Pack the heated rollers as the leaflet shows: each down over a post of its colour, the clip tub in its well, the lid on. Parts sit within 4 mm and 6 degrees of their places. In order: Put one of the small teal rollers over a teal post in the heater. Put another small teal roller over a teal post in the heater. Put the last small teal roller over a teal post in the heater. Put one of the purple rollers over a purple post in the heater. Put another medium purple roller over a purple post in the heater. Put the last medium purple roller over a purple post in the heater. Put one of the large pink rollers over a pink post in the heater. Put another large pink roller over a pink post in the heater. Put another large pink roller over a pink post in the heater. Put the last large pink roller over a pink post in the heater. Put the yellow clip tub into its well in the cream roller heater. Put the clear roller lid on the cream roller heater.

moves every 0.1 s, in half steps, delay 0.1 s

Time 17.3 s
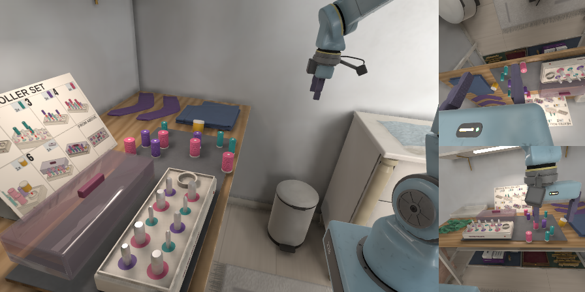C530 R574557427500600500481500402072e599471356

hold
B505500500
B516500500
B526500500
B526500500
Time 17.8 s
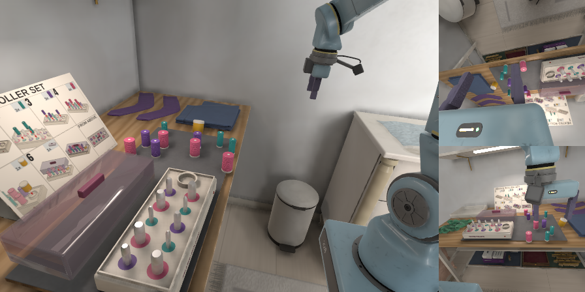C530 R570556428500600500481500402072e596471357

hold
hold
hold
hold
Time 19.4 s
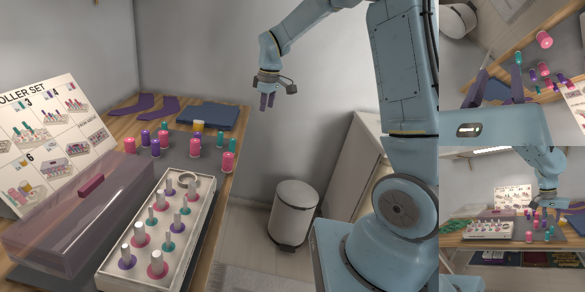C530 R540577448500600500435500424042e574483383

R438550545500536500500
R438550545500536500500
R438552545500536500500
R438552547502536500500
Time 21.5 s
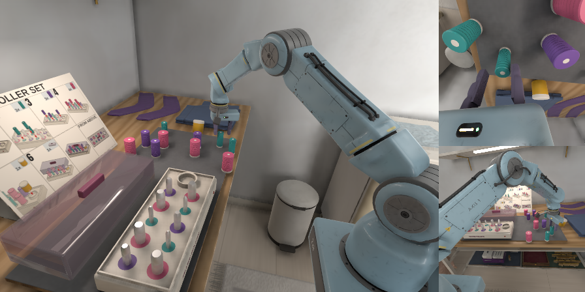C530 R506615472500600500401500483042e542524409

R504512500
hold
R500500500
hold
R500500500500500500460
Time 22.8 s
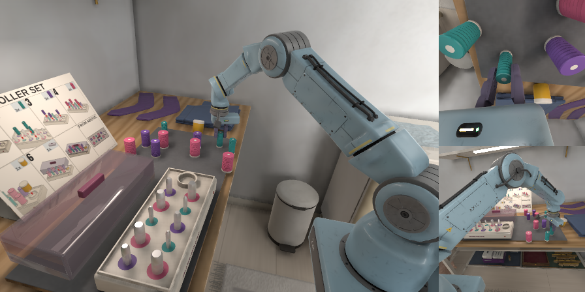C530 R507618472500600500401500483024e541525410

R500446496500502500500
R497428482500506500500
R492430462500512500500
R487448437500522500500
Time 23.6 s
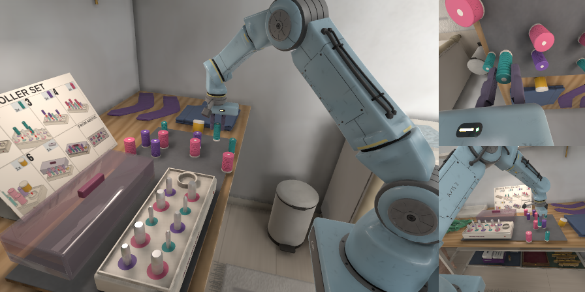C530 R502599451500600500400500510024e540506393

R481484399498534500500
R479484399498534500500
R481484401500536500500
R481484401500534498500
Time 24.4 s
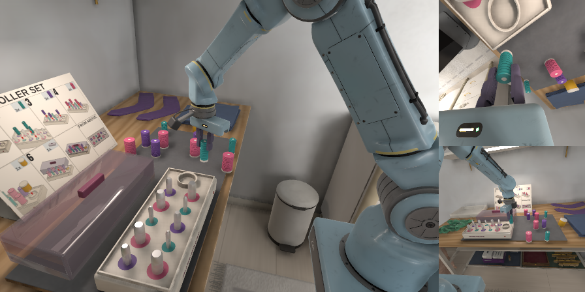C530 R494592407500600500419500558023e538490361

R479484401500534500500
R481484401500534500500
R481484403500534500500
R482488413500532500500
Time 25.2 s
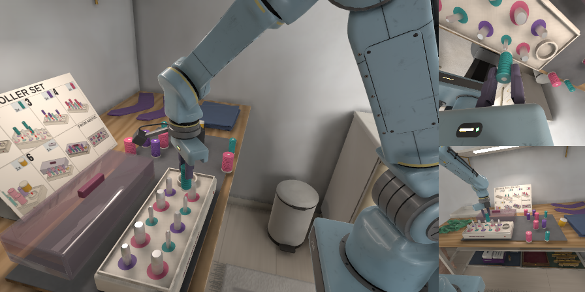C530 R486588371500600501451499587023e540485336

hold
hold
hold
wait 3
R498508500
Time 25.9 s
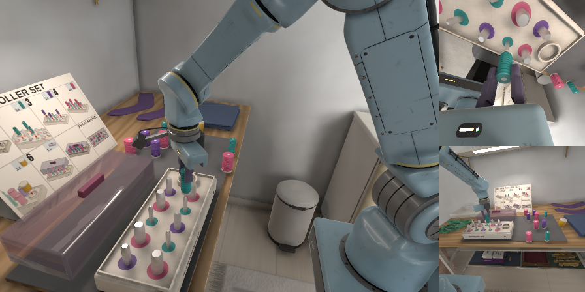C530 R486590371500600500451500587023e539486336

R498518500
R498524500
R500524500
R500530500
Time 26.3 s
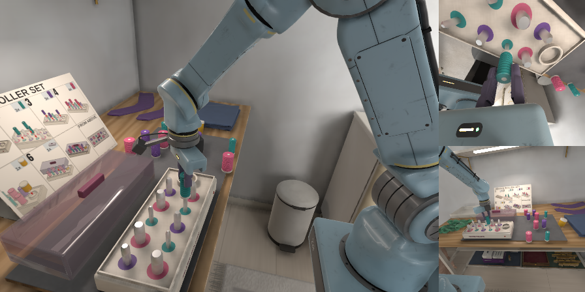C530 R486593371500600500451500587023e537487336

R500538500
R500542500
R500538500
R500528500
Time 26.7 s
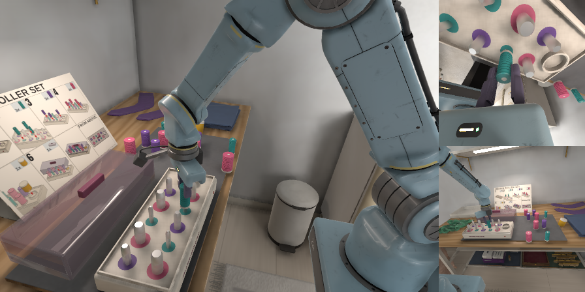C530 R486602371500600500451500587023e533491337

R500518500
R500508500
R500504500
hold
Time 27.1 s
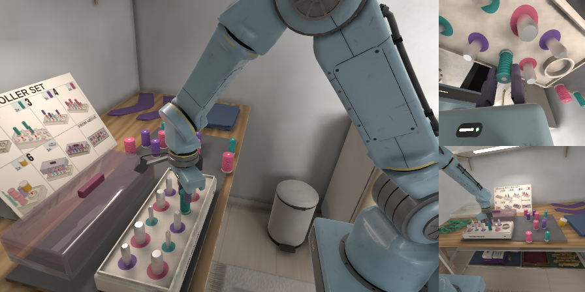C530 R486605371500600500451500587023e530493338

hold
R500502500502500500518
hold
R500500500500500500500
hold
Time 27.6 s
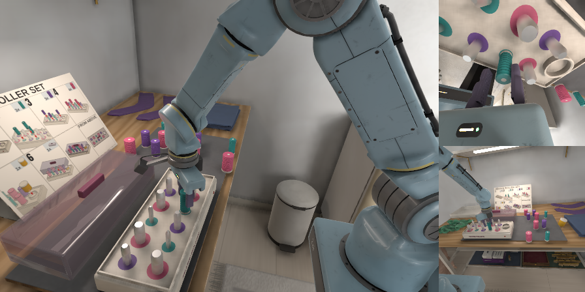C530 R486605371500600501451499587041e530493338

hold
hold
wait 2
R498478502
R494454508
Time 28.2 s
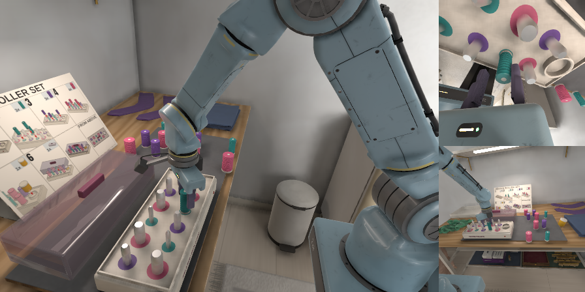C530 R486605371500600500451500587042e530493338

R491440526498506504500
R486444547496512508500
R480470571495518512500
R474500589493524516500
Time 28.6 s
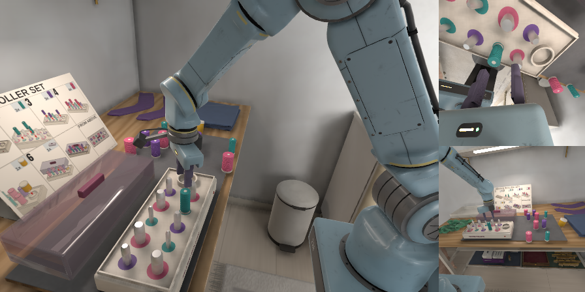C530 R484594376497600499455499589042e535489340

R471514600493526518500
R469512602493526518500
R469512602495526518500
R469514604495526520500
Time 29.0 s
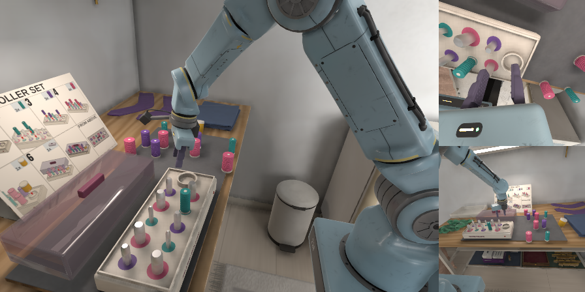C530 R478595397484599496472500596042e532493353

R471512600497524520500
R471512602499526520500
R469512602499526520500
R469512602499526520500e497540570
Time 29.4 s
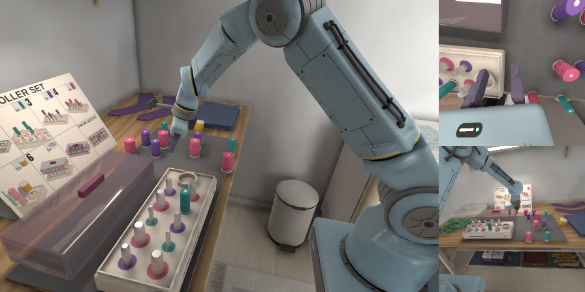C530 R471598419469595498492500600042e528501368

R469512604501526520500e499542568
R469512606503526522500e495546562
R469510604503526522500
R471510604503526520500
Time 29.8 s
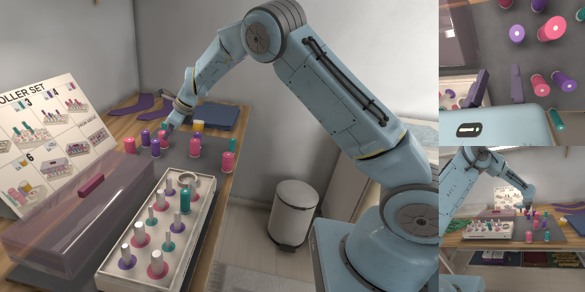C530 R464601445454588507514500599042e527510382

R471512604505526520500
R469512604507526520500
R469512606507526520500
R471510602507524520500
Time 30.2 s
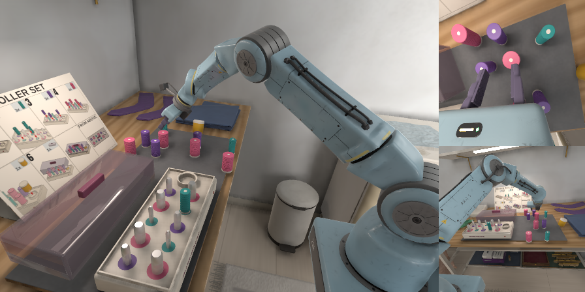C530 R458603468444581519533500594042e526524394

R475510599509524518500
R478508587509522514500
R481506561507516512500
R488504539504510508500
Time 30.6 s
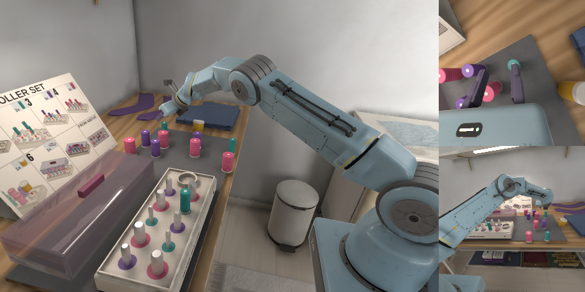C530 R453605488440573533548500588042e525540403

R493502516
R496500504
hold
hold
hold
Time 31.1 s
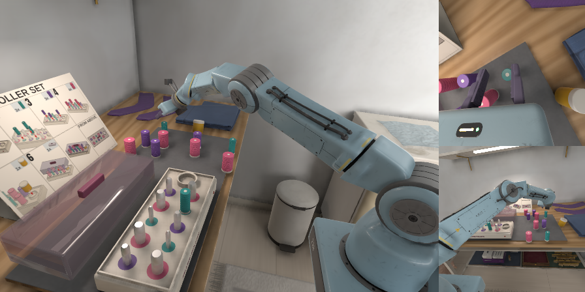C530 R452605491439571536551500586042e525546406

R500518500
R504536500502500502500
R504544500
R500538500
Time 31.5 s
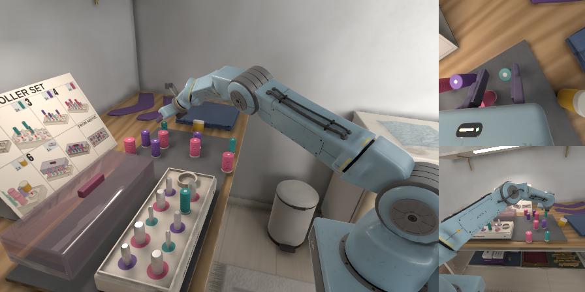C530 R452611491439570536551500586042e525548407

R498532498
R498524496
R500510498
hold
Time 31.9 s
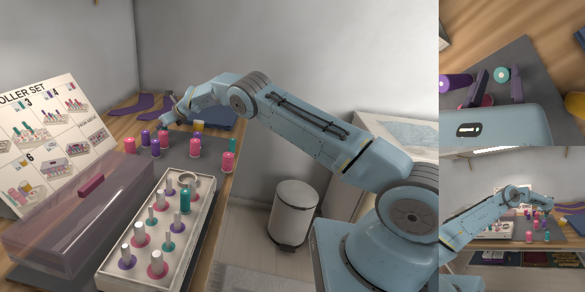C530 R452617491439570536551500586042e525551407

R500500500
hold
R500500500500500500460
R500500500500502500460
R500500500500502500460
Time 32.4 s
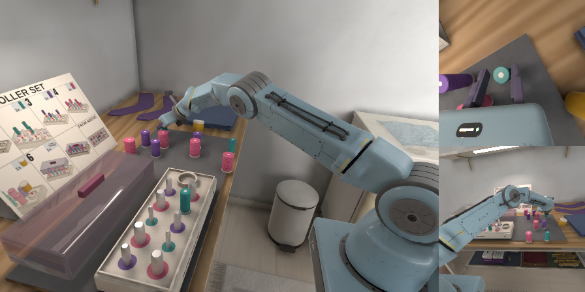C530 R452617491439570536551500586035e525551408

hold
hold
hold
hold
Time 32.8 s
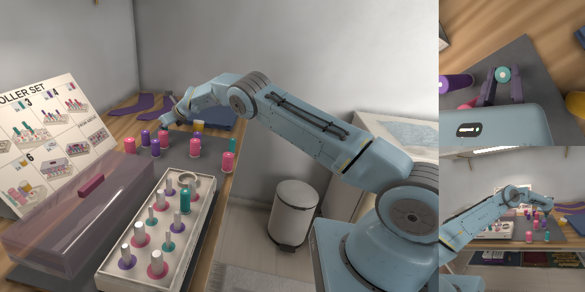C530 R452617491439570537551500586024e524551407

hold
R500472500
R500444498
R501424490500498500500
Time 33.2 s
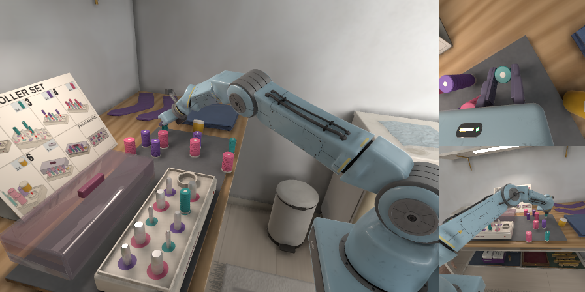C530 R452613491439570537551500586024e524550407

R503424478500494498500
R508432452500490498500
R512448423498484500500
R517470403498480500500
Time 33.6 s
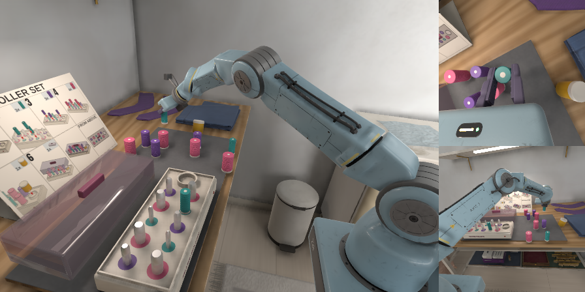C530 R453598483437570533546499589024e526535402

R519484395500478500500
R519490393500478500500
R519490393498478498500
R519492393498478498500
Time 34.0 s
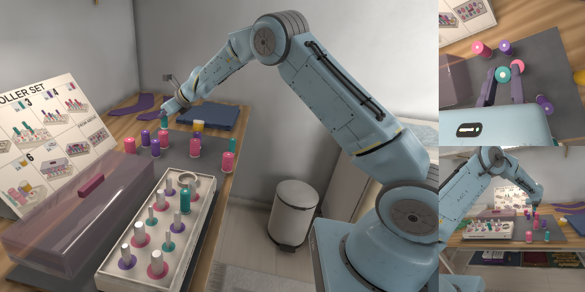C530 R457593461433570523532499595024e533515395

R519492393500478500500
R521492393500478500500
R521490391500476500500
R519490393498476500500
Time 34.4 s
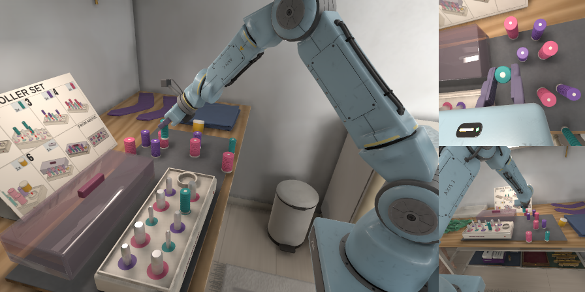C530 R462591437430570512516499599024e541502389

R519492395498478498500
R521492393500478498500
R521492395500478500500
R521490395500478500500
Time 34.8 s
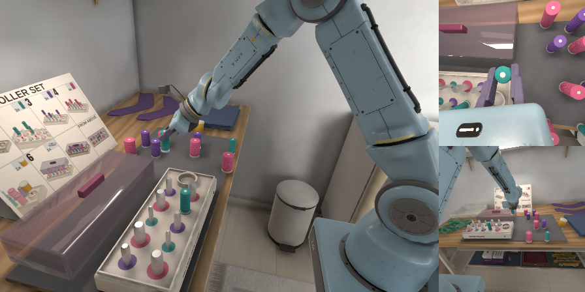C530 R465589417429571501501500600024e547493382

R519490393498478500500
R519490395498478500500
R521492395500478500500
R521492395500478500500
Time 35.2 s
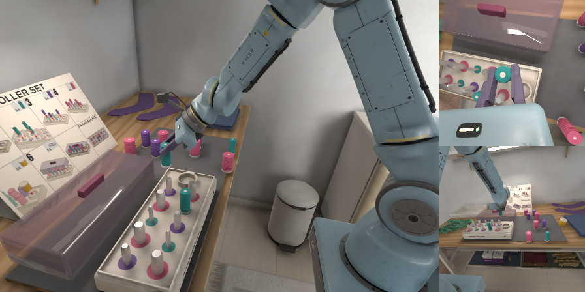C530 R470586391430570488482500598024e551487374

R521490393500478498500e518480467
R521490393500478498500
R521490397500478500500
R521490395498478500500
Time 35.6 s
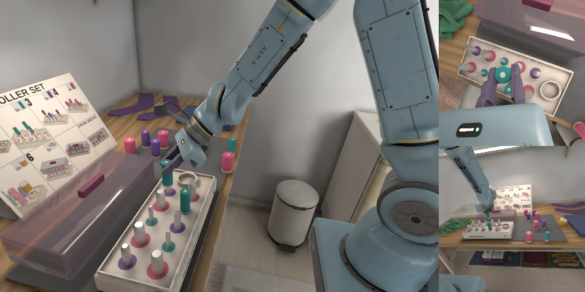C530 R475584367434571477466500594024e555482366

R521492397500478500500
R517508409500482500500
R514522427500486500500
R508530462500492500500
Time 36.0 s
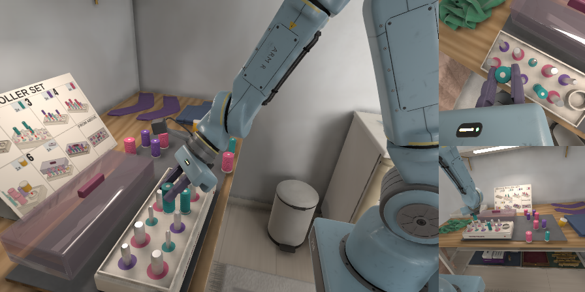C530 R479584346437571467453500588024e556479358

R503528486498496500500
R500518498
hold
hold
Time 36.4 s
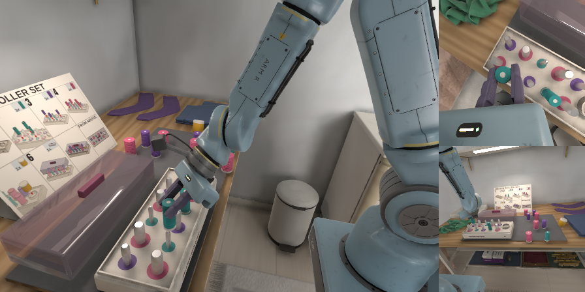C530 R480589343439571465450500587024e551482358

hold
hold
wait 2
R496508500
R494518500502500500500
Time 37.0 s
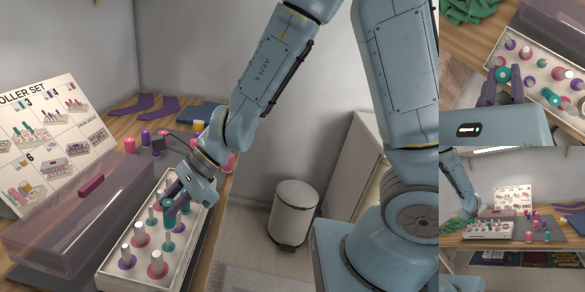C530 R480589343438571465451500587024e551482358

R494522498
R498522498
R500530500
R500540502
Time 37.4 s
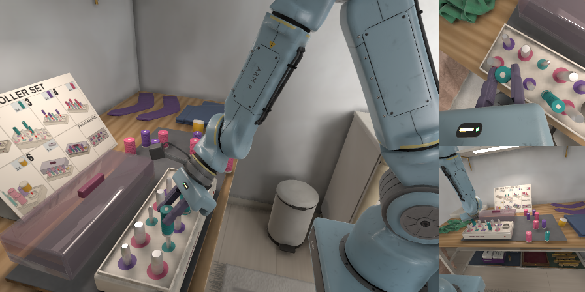C530 R479594343438571465451499587024e547484358

R500542500
R500538500
R500528500
R500518500
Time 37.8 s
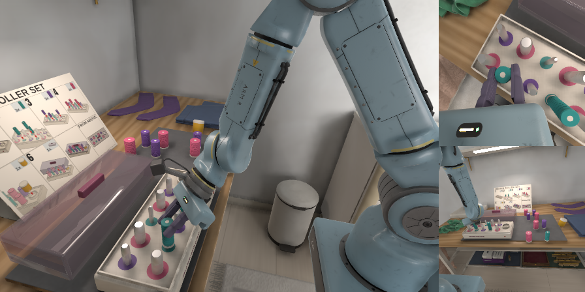C530 R479603343439571465450499587024e539489360

R500510500
hold
hold
R500502500500500500518
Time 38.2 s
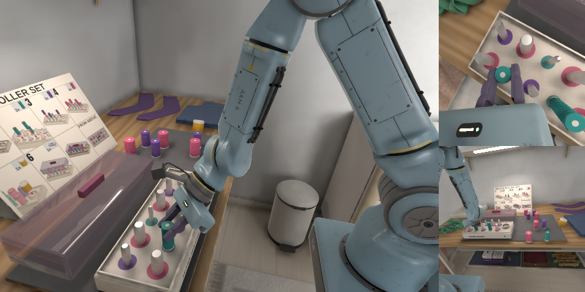C530 R479605343438571465451499587024e537491360

hold
hold
hold
hold
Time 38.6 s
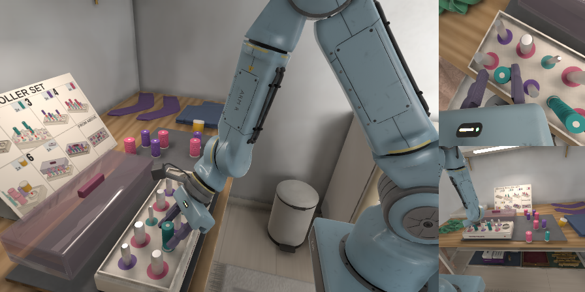C530 R479605343438571465451499587042e537491360

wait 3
R498476504
R499452510e547472510
R507444522502494498500e559468521
R512448535504488494500e564472531
